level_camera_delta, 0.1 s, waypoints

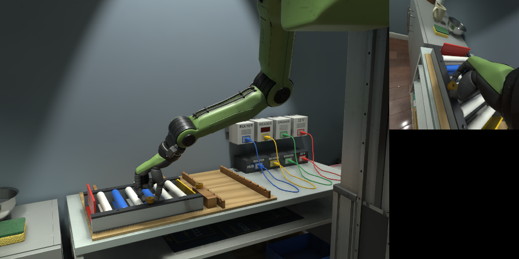R -138 358 890, 0 100 0, -95 0 32, 9, tips 9 30 124, 20 64 125, 7 45 69, -10 42 61. Base. Camera 437, 0 18 98, 100 3 0

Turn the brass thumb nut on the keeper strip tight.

R500500500500500500491t508499500i496501500m500500499r500500500 B500500500
